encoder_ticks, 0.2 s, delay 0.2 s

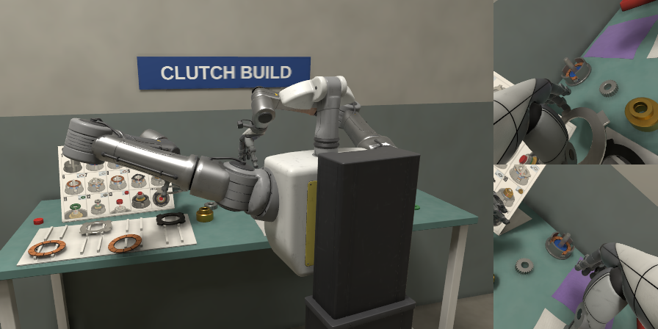R joints 101 41 -65 103 -108 94 -99, 562 15 212, 0 0 -100, 100 0 0, 104, tips 9 -10 133, 25 112 135, 7 113 135, -11 113 131. L joints 94 87 -96 123 84 -37 26, 618 291 119, 3 -2 -100, -81 58 -4, 104, tips 7 25 126, 27 -136 123, 7 -111 137, -15 -140 120. Torso joints 647. Base. Camera -757 542 564, 90 -36 -25, -37 -93 0
3195,2520,1312,3215,822,3121,918,104,9,-10,133,25,112,135,7,113,135,-11,113,131,3119,3042,958,3449,3002,1629,2340,104,7,25,126,27,-136,123,7,-111,137,-15,-140,120,647,0,0,2048

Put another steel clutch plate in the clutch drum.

3194,2521,1312,3215,822,3121,917,104,9,-10,133,25,112,135,7,113,135,-11,113,131,3137,3013,945,3429,3027,1640,2304,104,8,15,131,27,-137,121,7,-96,137,-15,-140,120,646,0,0,2048
